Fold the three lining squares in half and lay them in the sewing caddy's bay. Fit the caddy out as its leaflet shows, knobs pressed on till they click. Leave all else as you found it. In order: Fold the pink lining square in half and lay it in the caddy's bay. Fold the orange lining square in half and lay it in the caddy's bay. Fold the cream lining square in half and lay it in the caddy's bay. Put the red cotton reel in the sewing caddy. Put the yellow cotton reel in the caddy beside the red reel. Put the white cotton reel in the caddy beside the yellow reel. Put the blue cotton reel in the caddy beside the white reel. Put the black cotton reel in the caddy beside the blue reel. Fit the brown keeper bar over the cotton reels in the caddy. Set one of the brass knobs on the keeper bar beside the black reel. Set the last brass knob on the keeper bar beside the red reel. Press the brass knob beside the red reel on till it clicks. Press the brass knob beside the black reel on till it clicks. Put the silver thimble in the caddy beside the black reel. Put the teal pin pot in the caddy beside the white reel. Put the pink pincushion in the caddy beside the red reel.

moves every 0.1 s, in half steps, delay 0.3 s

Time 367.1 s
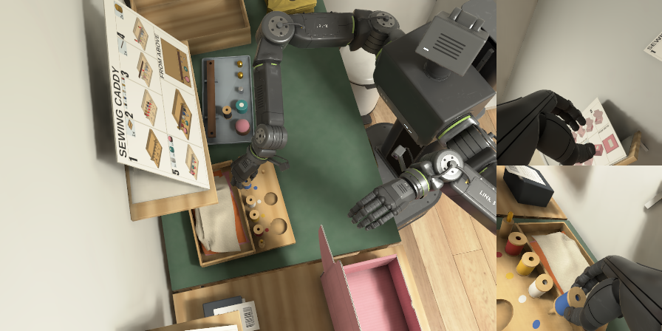C569 R484841367500600500416500445019t513523604i519555606m505554605r491536547l482535543e507782454 L545743314429554456546584529026t513480604i518441605m504441605r489440602l477439592e647767303

R502498502
Rt501521493
hold
hold
R501498504
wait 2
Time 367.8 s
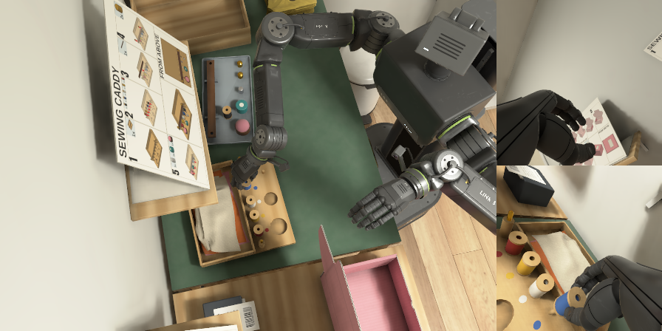C569 R484841366500600500416500445019t512523604i519555606m505554605r491536547l482535543e507782454 L545743314429554456546584529026t513480604i518441605m504441605r489440602l477439592e647767303

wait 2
R502500502
R502502502
R504506503
R502508502
R502510502
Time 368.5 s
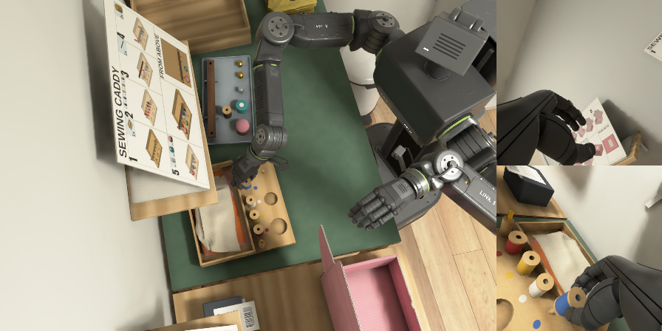C569 R484841367500600500416500445019t512523604i519555606m505554605r491536547l482535543e507782455 L545743314429554456546584529026t513480604i518441605m504441605r489440602l477439592e647767303

R502510502
R502510502
R502510502
R502510502
R502510502
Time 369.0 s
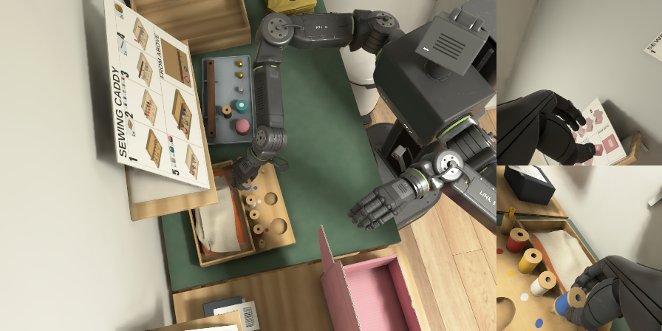C569 R484843367500600500416500445019t512523604i519555606m505554605r491536547l482535543e507783454 L545743314429554456546584529026t513480604i518441605m504441605r489440602l477439592e647767303

R502510502
R502510502
R500510502
R500510502
R502510502
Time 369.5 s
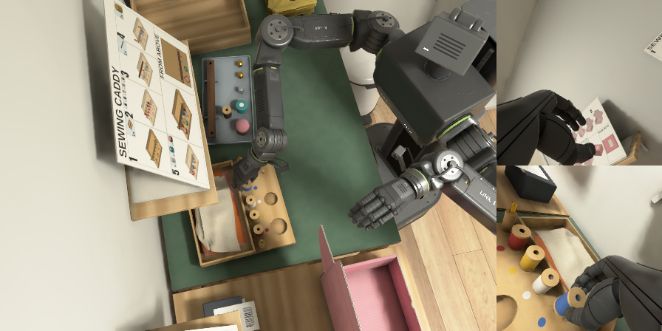C569 R484846367500600500416500445019t512523604i519555606m505554605r491536547l482535543e507784454 L545743314429554456546584529026t513480604i518441605m504441605r489440602l477439592e647767303

R502508502
R502508502
R502508502
R502510502
R502510502
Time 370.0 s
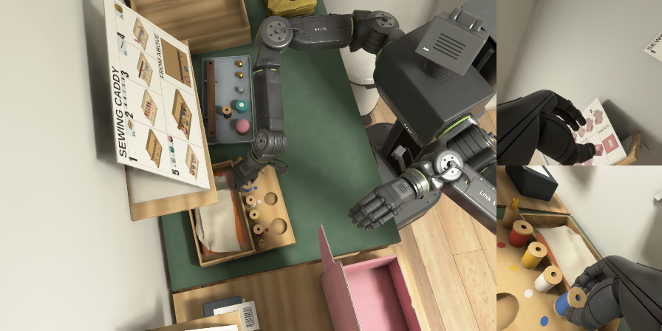C569 R484848367500600500416500445019t512523604i519555606m505554605r491536547l482535543e506785454 L545743314429554456546584529026t513480604i518441605m504441605r489440602l477439592e647767303

R500510502
R500510502
R502510502
R502510502
R502508502
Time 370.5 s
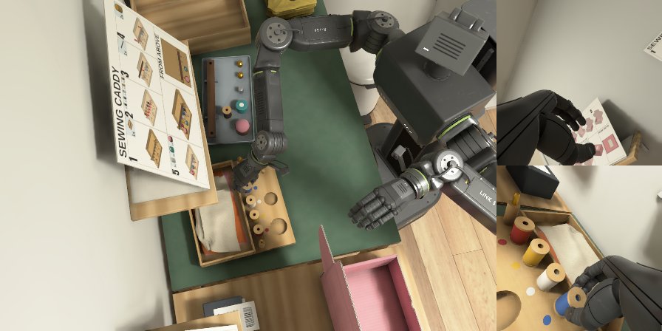C569 R484850367500600500416500445019t512523604i519555606m505554605r491536547l482535543e506787454 L545743314429554456546584529026t513480604i518441605m504441605r489440602l477439592e647767303

hold
hold
hold
Rt501511497i499492498m501496499
Rt500499500i500499500m500499500
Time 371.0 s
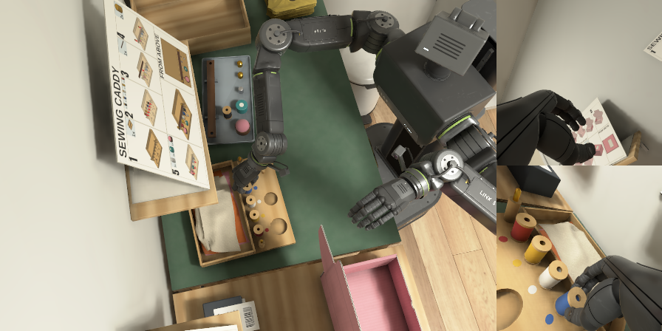C569 R484852367500600500416500445019t512523604i519555606m505554605r491536547l482535543e506787453 L545743314429554456546584529026t513480604i518441605m504441605r489440602l477439592e647767303

Ri500501500m500501500
Rt500499500i500502500m500502500
Rt500499500i500502500m500503500
Rt500498500i500503500m500503500
Rt501493500i500508500m500508500r500500501l500500502
Rt501494500r500498505l500499502
Ri500505500r500499504l501498505
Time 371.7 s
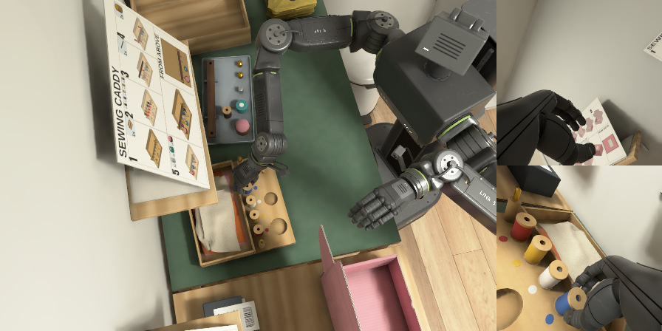C569 R484852367500600500416500445025t512520604i519558606m505557605r491536547l482535543e506788453 L545743314429554456546584529026t513480604i518441605m504441605r489440602l477439592e647767303

Rt500499500l500499503
Rr500500502
Rl500500501
Rr500500502l501500501
Rl501500501
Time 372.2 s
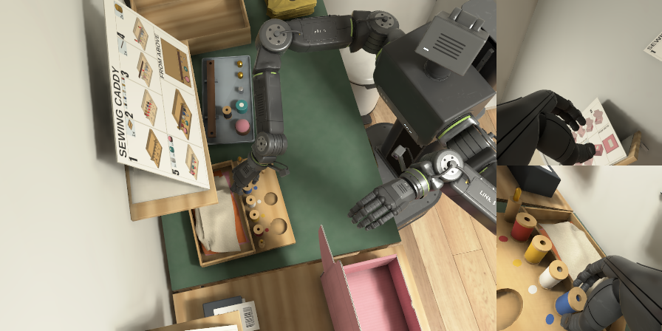C569 R484852367500600500416500445038t512514604i519565606m505564605r491534552l481533547e506788453 L545743314429554456546584529026t513480604i518441605m504441605r489440602l477439592e647767303

Rr500500502l500500501
Rl500500501
Rl500500501
Rl501500501
R502496502t500499500m500501500r500499501
R502486502
R502474502l500500501
R502458502
R501446506
R499440526500506500500
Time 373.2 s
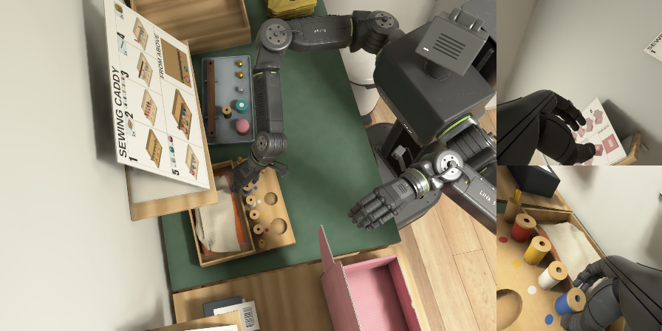C569 R484850367500600500416500445039t512513604i519565606m505565605r491534556l482533550e506787454 L545743314429554456546584529026t513480604i518441605m504441605r489440602l477439592e647767303

R496440552500514498500
R493452576500518498500
R490466592500518500500
R486480597500516500500
R484490599500514500500e507490585
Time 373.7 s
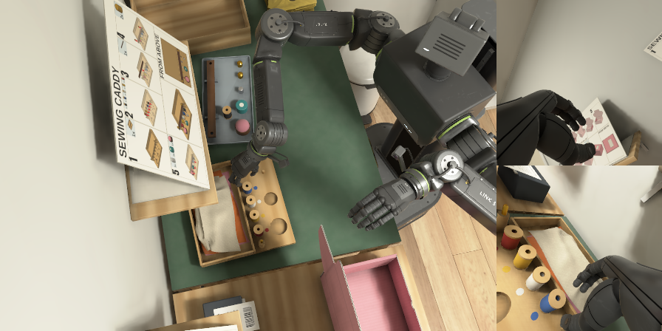C569 R483839373500600500413500450039t512513604i519565606m505565605r491533556l482533550e507781460 L545743314429554456546584529026t513480604i518441605m504441605r489440602l477439592e647767303

R484496601500514500500
R482498600502512498500
R480498600502514498500
R478500600502514500500
R474502601500518500500
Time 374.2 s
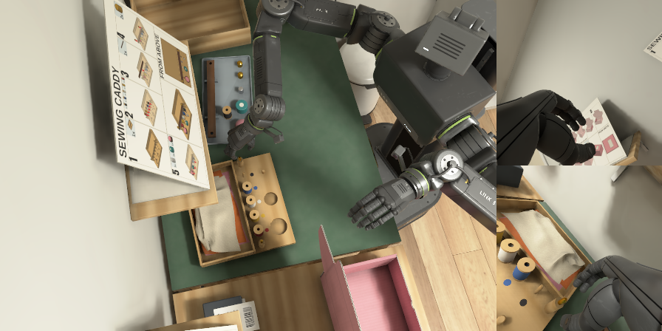C569 R480837393500600499408500460039t512513604i519565606m505565605r491533556l482533550e508779478 L545743314429554456546584529026t513480604i518441605m504441605r489440602l477439592e647767303

R469504602500520500500
R465510603500522500500
R465516603500524500500
R466522597502524500500
R468526587502522500500
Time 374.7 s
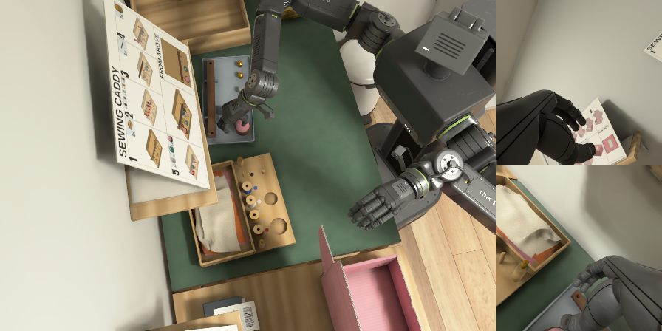C569 R474837414500600499404500472039t512513604i519565606m505565605r491533556l482533550e513783495 L545743314429554456546584529026t513480604i518441605m504441605r489440602l477439592e647767303

R476538571502520500500e517518536
R483550554500516500500e510516520
R493560535
R498564522500506500500
R500556510
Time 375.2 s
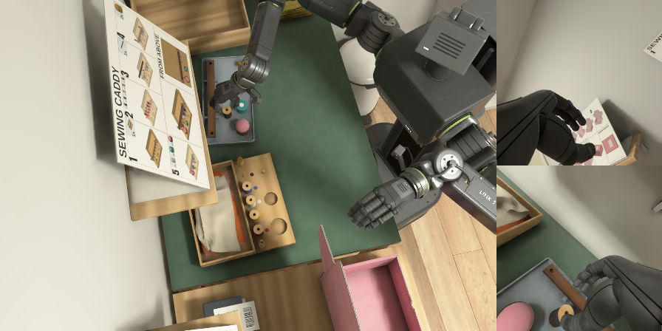C569 R468844431500600500401500487039t512513604i519565606m505565605r491533556l482533550e517788505 L545743314429554456546584529026t513480604i518441605m504441605r489440602l477439592e647767303

R501544504
R502526500
R502512500
hold
hold
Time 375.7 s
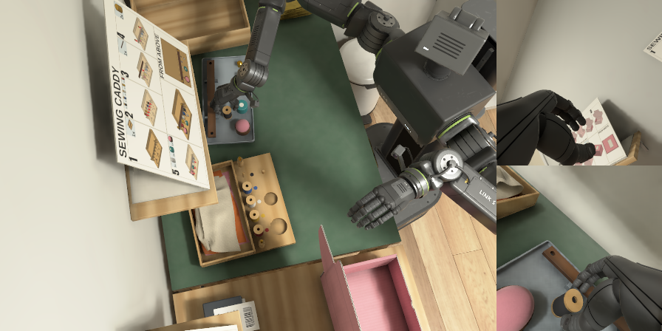C569 R467855434500600500401500489039t512513604i519565606m505565605r491533556l482533550e517791506 L545743314429554456546584529026t513480604i518441605m504441605r489440602l477439592e647767303

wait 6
Rt500505500i501494499m500495500
hold
Rt500505500i500494500m500495500
Rt500505500i500496500m500495500
Rt500504500i500496500m500495500
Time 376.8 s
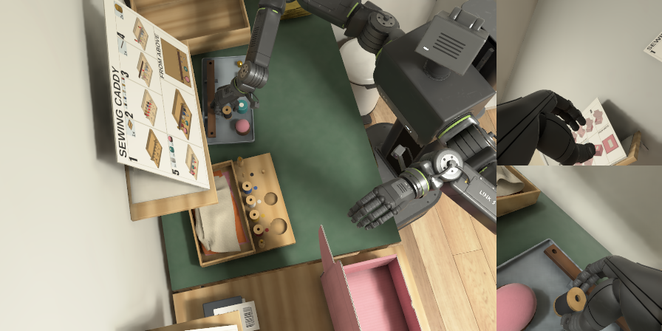C569 R467856434500600500401500489032t512516605i520561605m505562605r491533556l482533550e517791506 L545743314429554456546584529026t513480604i518441605m504441605r489440602l477439592e647767303

Rt500504500i500495500m500495500
Rt500505500i500495500m500495500
Rt501500500i500501500m500495500
Rt500503499i500498499m500499499
Rt501511497i499494498m500497498r500500499l500500499
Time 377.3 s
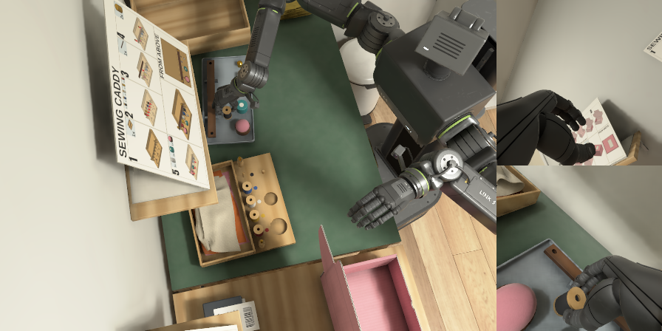C569 R467856434500600500401500489023t512520605i520556606m505555605r491533556l482533550e517791506 L545743314429554456546584529026t513480604i518441605m504441605r489440602l477439592e647767303

Rt501520494i498490497m500494497r500500497l501500498
Rt502521494i498489497m500492497
Rl501500498
Ri498488497r500500498l501500498
Rm500492497r500500498
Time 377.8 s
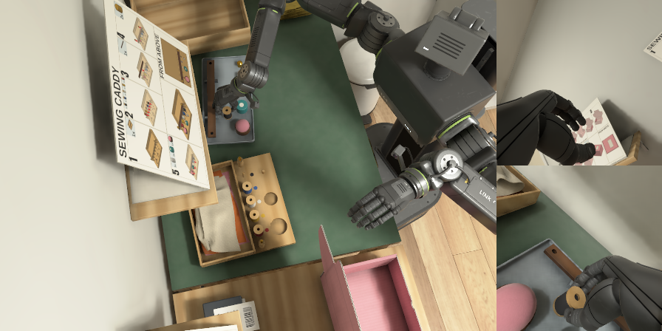C569 R467856434500600500401500489019t512523604i520556605m505554605r491533554l482533548e517791506 L545743314429554456546584529026t513480604i518441605m504441605r489440602l477439592e647767303

Rt503520493r500500498l500500498
Rr500500498l500500498
Rt503521493i499487496r500500498
Rm500491496r500500498l500500498
hold
R502498500
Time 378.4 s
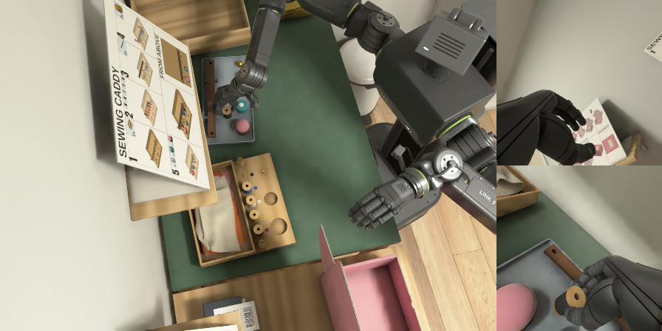C569 R467856434500600500401500489019t512523604i520556606m505554605r492533550l482533545e517791506 L545743314429554456546584529026t513480604i518441605m504441605r489440602l477439592e647767303

R502488498r500501499l500501499
R502472498
R502452498
R502438498500498500500
R505436495502494500500r500501499l500501499
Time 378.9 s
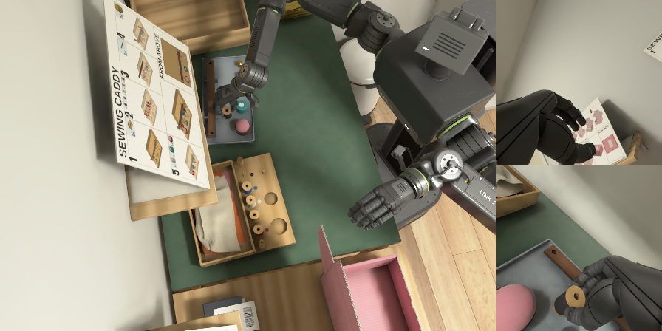C569 R467854434500600500401500489019t512523604i521555606m506554605r492534548l482534543e517791506 L545743314429554456546584529026t513480604i518441605m504441605r489440602l477439592e647767303

R509440486502490500500
R515446468500484500500
R523452447500482500500
R532458425500480500500e480468457
R539464408500480500500t503521493r500501499e473466440
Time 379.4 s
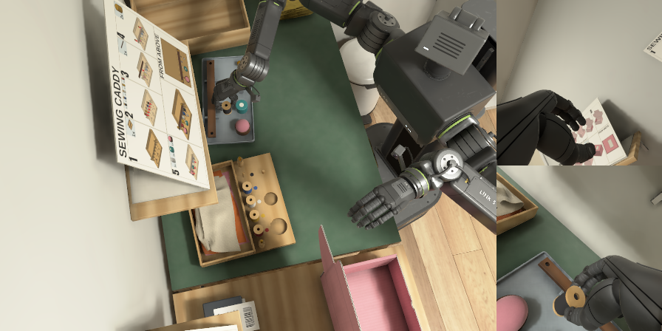C569 R468842431500600500401500484019t512523604i521555606m506554605r492535547l481535542e518787506 L545743314429554456546584529026t513480604i518441605m504441605r489440602l477439592e647767303

R543468397500480500500e470464425
R545474391500480500500
R543480390498480500500
R538488393498480500500
R532494394498482500500
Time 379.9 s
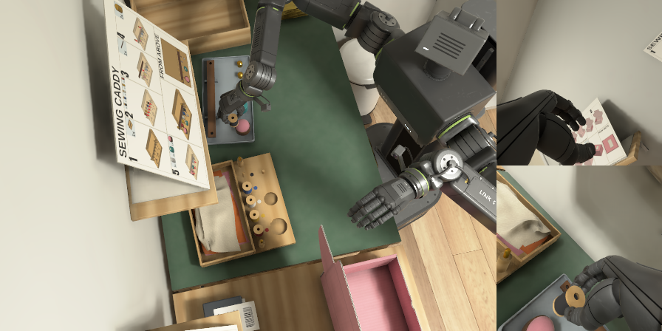C569 R475835413500600501404500470019t512523604i521555606m506554605r492536547l481535542e513781494 L545743314429554456546584529026t513480604i518441605m504441605r489440602l477439592e647767303

R521500394500482500500
R511506394500482500500
R504512399498482502500
R502520421498486502500
R501526445498490502500e495512446
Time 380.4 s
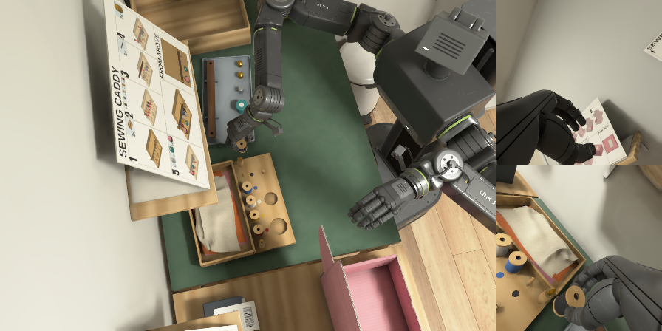C569 R481834390500600501409501458019t512523604i521555606m506554605r492536547l481535542e508778475 L545743314429554456546584529026t513480604i518441605m504441605r489440602l477439592e647767303

R502530470e497512467
R501532484t504521493e498510481
R501524494
hold
Ri497486495m499492497
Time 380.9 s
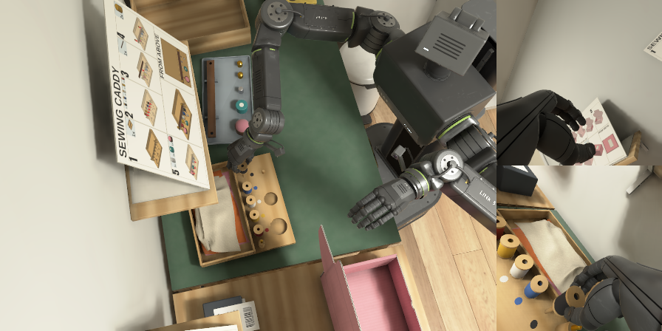C569 R481839378500600500412500452019t513523604i521555606m506554605r492536547l481535542e507780464 L545743314429554456546584529026t513480604i518441605m504441605r489440602l477439592e647767303

hold
hold
hold
hold
hold
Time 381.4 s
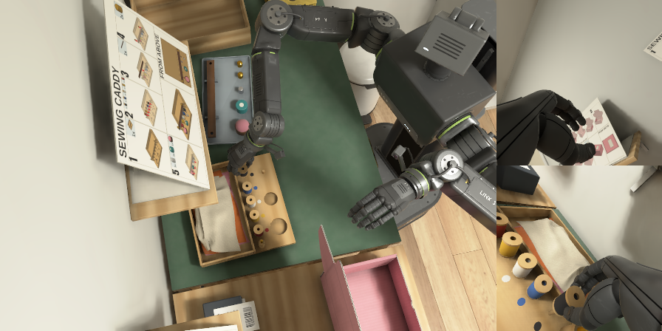C569 R481841378500600500412500452019t513523604i521555605m505553604r492536547l481535542e506781464 L545743314429554456546584529026t513480604i518441605m504441605r489440602l477439592e647767303

R501498504
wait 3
R502500502
R502502502
R501506504
R501508504
R501508504
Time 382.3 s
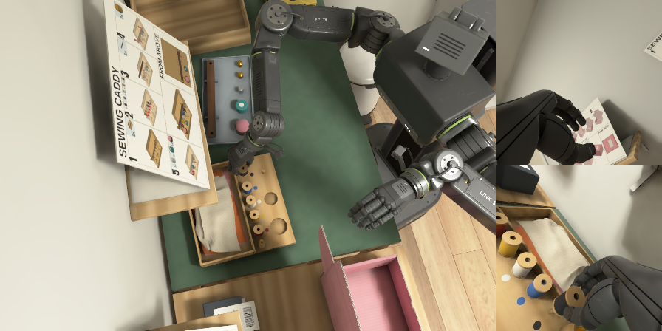C569 R481841378500600500412500452019t513523604i521555605m505553604r492536547l481535542e506781464 L545743314429554456546584529026t513480604i518441605m504441605r489440602l477439592e647767303

R502508502
R502510502
R502510502
R502510502
R502510502
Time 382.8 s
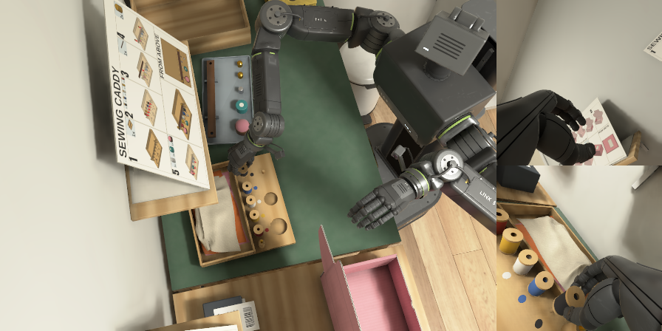C569 R481843378500600500412500452019t513523604i521555605m505553604r492536547l481535542e506782464 L545743314429554456546584529026t513480604i518441605m504441605r489440602l477439592e647767303

R502510502
R502510502t502521493m500493498
R502510502
R502510500
R502510500
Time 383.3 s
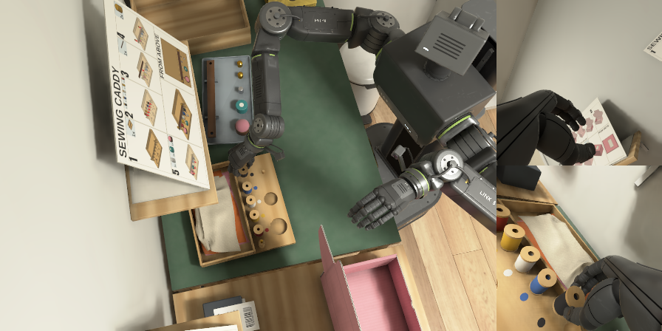C569 R481846378500600500412500452019t513523604i521555605m505553605r492536547l481535542e506783464 L545743314429554456546584529026t513480604i518441605m504441605r489440602l477439592e647767303

R502510502
R502510502
R502508502
R500508502
R502510502
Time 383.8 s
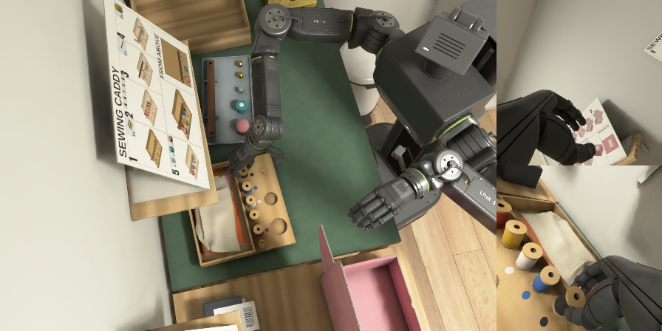C569 R481848378500600500412500452019t513523604i521555605m505553605r492536547l481535542e506784464 L545743314429554456546584529026t513480604i518441605m504441605r489440602l477439592e647767303

R502510500
R502510500
R502510500
R502510502
R502510502
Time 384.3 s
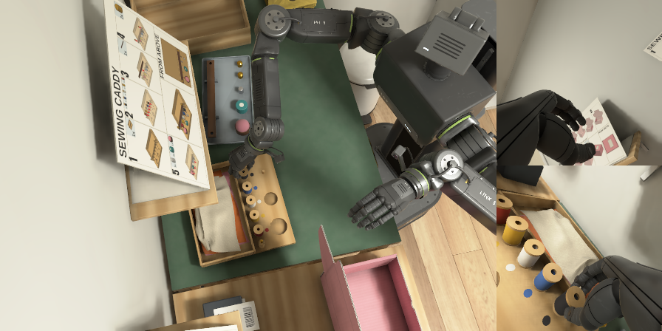C569 R481850378499600500412500452019t512523604i521555605m505553605r492536547l481535542e506785463 L545743314429554456546584529026t513480604i518441605m504441605r489440602l477439592e647767303

hold
hold
hold
Rt502511497i499493498m500496498
Rt500499500i500499500m500499500
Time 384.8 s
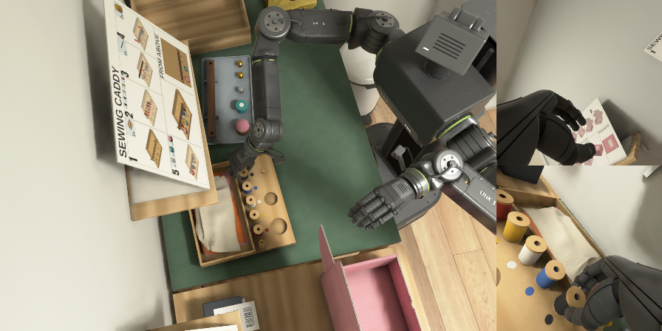C569 R481852378500600500412500452019t512523604i521555605m505553605r492536547l481535542e505786463 L545743314429554456546584529026t513480604i518441605m504441605r489440602l477439592e647767303

Ri500501500m500501500
Rt500499500i500502500m500502500
R502500500t500499500i500502500m500503500
Rt500498500i500503500m500503500
Rt501493500i499507500m500508500r500500501l500499503
Rt501495500i499506500r500499505
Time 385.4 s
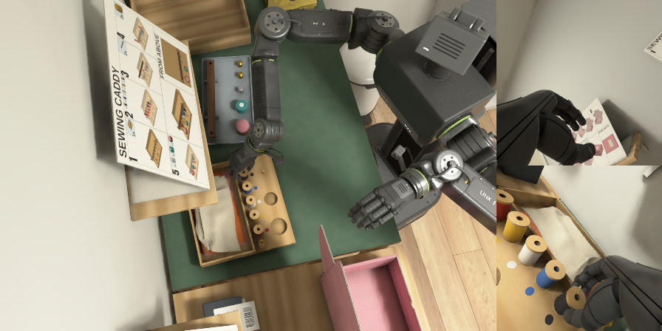C569 R481852378500600500412500452023t512520604i521557606m505555605r492536547l481535542e505786463 L545743314429554456546584529026t513480604i518441605m504441605r489440602l477439592e647767303

Rr500499504l501498505
Rr500499506l500499502
Rl500500501
Rr500499504l500500501
Rr500500502
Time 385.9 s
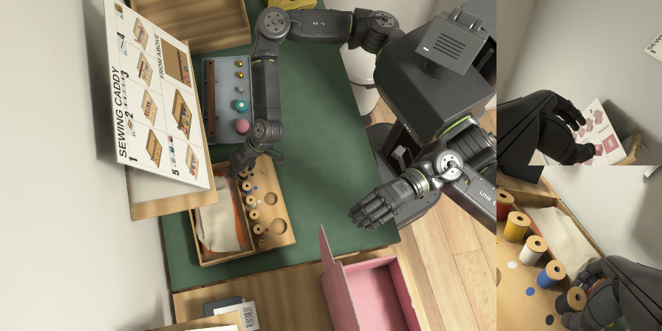C569 R481852378500600500412500452036t513515604i520564606m505563605r492535551l482533546e505786463 L545743314429554456546584529026t513480604i518441605m504441605r489440602l477439592e647767303

hold
Rl500500501
Rl500500501
hold
Rl501500502
R502496502t500501500i500499500
R502488502
R502474502
R502458502500498498500
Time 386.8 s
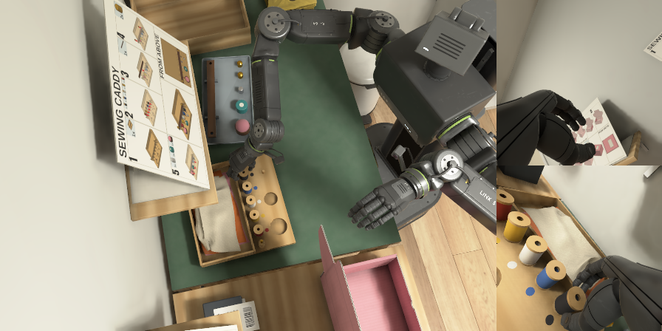C569 R481852378500600500412500452036t513515604i520564606m505563605r492534555l482533549e505786463 L545743314429554456546584529026t513480604i518441605m504441605r489440602l477439592e647767303

R501444506
R494436521500504500500
R486436538500508500500
R478450559500512500500
R473468574500516500500
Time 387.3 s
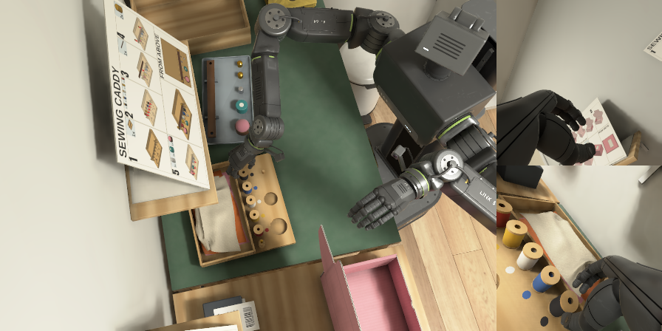C569 R481845379500600500413500451035t513515604i520563606m505563605r492534555l482533550e506783465 L545743314429554456546584529026t513480604i518441605m504441605r489440602l477439592e647767303

R469484583500518500500
R468496589500518500500
R465500591500518500500
R465500591500518500500e514504564
R463500591500520500500e516504562
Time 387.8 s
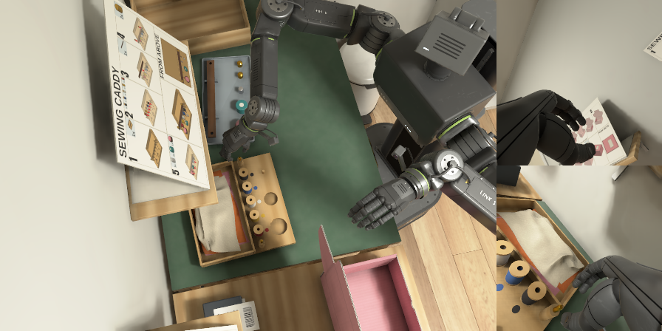C569 R476837392500600500408500460035t513515604i520563606m505563605r492534555l482533550e508781478 L545743314429554456546584529026t513480604i518441605m504441605r489440602l477439592e647767303

R463502591500520500500e517506558
R463506591500518500500
R461508592502518500500
R458514596502516500500
R456518595502516500500
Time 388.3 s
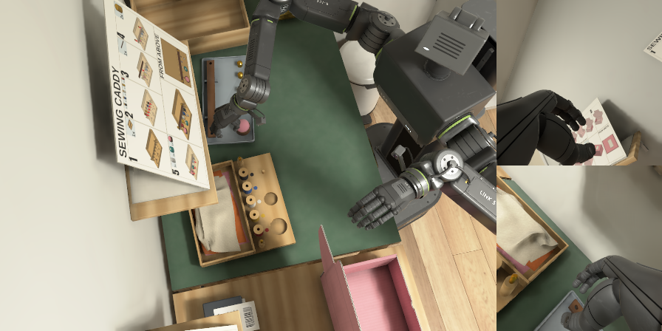C569 R468837410500600499404500473035t513515604i520563606m505563605r492534555l482533550e511782491 L545743314429554456546584529026t513480604i518441605m504441605r489440602l477439592e647767303

R457524593500516500500
R460528588500518500500
R466534579500518500500
R472540568500516500500
R481544553500512500500
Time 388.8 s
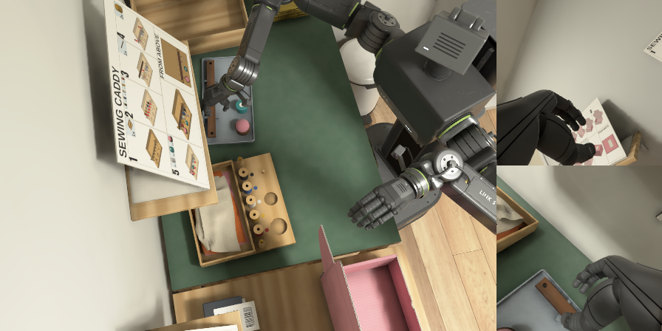C569 R459841430500600500401500484035t513515604i520563606m505563605r492534555l482533550e516787503 L545743314429554456546584529026t513480604i518441605m504441605r489440602l477439592e647767303

R488546540500510500500
R495544525
R499538516
R500524508502502502500
hold
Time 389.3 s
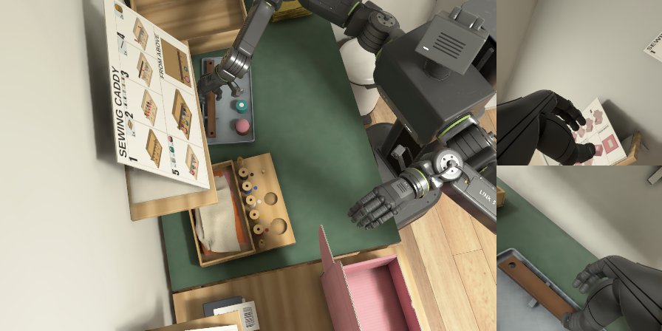C569 R454850442501600499400501494035t513515604i520563606m505563605r492534555l482533550e518791507 L545743314429554456546584529026t513480604i518441605m504441605r489440602l477439592e647767303

hold
R502500500500500500500
hold
hold
R502502500
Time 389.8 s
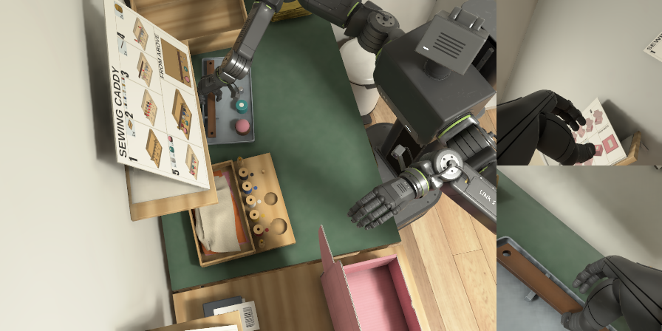C569 R454854443500600500400500495035t513515604i520563606m505563605r492534555l482533550e518792507 L545743314429554456546584529026t513480604i518441605m504441605r489440602l477439592e647767303

R502506500e497492493
R502512498e495498493
R502516498e495502493
R502520498e495502493
R502520500500502500500e495504493
R500516500
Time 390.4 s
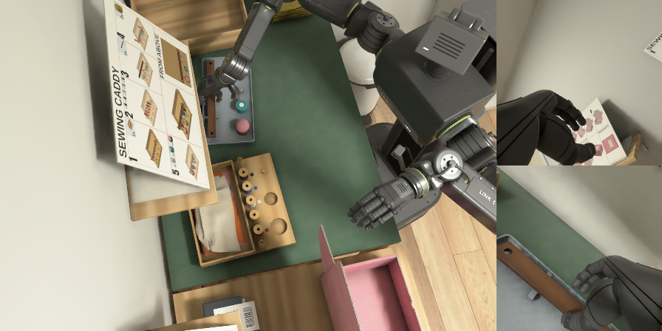C569 R454856443500600500400500495035t513515604i520563606m505563605r492534555l482533550e517792506 L545743314429554456546584529026t513480604i518441605m504441605r489440602l477439592e647767303

R502512500
hold
hold
R502500500
hold
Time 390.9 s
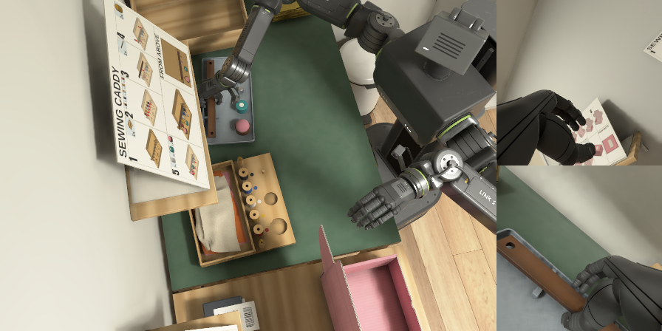C569 R454860443500600500400500496035t513515604i520563606m505563605r492534555l482533550e517792505 L545743314429554456546584529026t513480604i518441605m504441605r489440602l477439592e647767303

hold
hold
hold
R502498498
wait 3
Rt500503500i500496500m500497500
Rt500505500i500494500m500495500
Ri500494500m500495500
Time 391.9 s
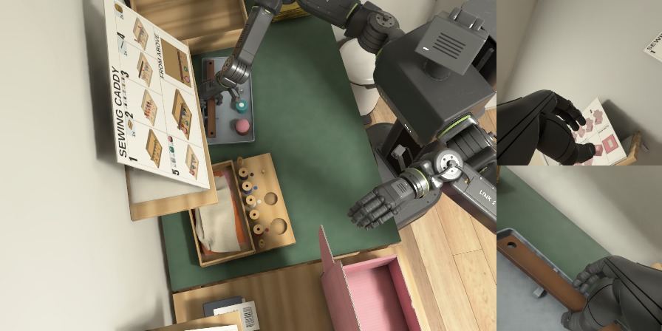C569 R454860443500600500400500496035t513515604i520563606m505563605r492534555l482533550e517792505 L545743314429554456546584529026t513480604i518441605m504441605r489440602l477439592e647767303

Rt500504500i500494500m500495500
Rt500504500i500494500m500495500
Rt500499500i500498500m500495500
Rm500495500
Rt501514497i499492498m500495498r500500499l500500499
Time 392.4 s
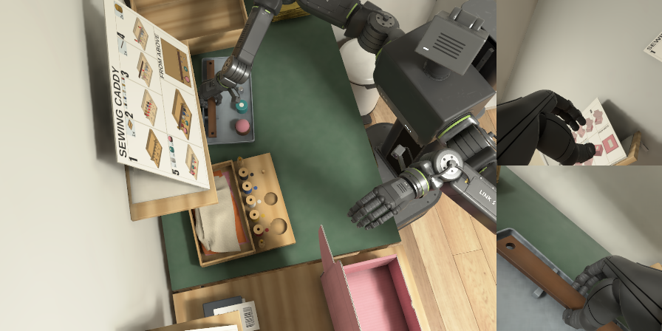C569 R454860443500600500400500496024t513520605i520556606m505557605r492534555l482533550e517792505 L545743314429554456546584529026t513480604i518441605m504441605r489440602l477439592e647767303

Rt503529490i498486495m500490495r500500497l500500498
Rt504537484i497481493m499486493
Rl500500498
Rt504535484i497480492m499484492r500500498l501500498
Rr500500498
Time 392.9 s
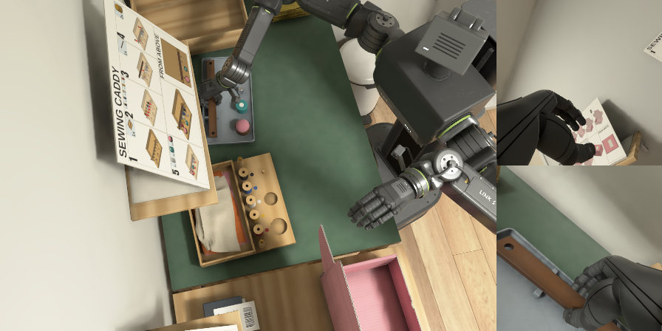C569 R454860443500600500400500496020t513521604i520554606m506555605r492534553l482533548e517792505 L545743314429554456546584529026t513480604i518441605m504441605r489440602l477439592e647767303

Rr500500498l501500498
hold
Rr500500498l500500498
hold
hold
